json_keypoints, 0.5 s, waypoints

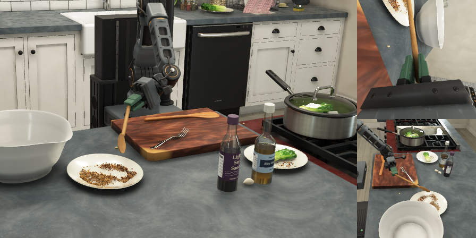R 436 -241 1057, 25 -89 -38, 0 -39 92, 11. Camera 2032 -1020 1638, -81 49 -33, 50 86 5
{"arm": {"points": [406.3, -134.1, 1103.2, 436.2, -234.8, 1043.0, 436.1, -247.2, 1071.9]}}

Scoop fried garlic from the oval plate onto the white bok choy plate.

{"arm": {"points": [417.4, -223.5, 1080.4, 431.8, -328.7, 1023.5, 430.3, -336.8, 1041.7]}}
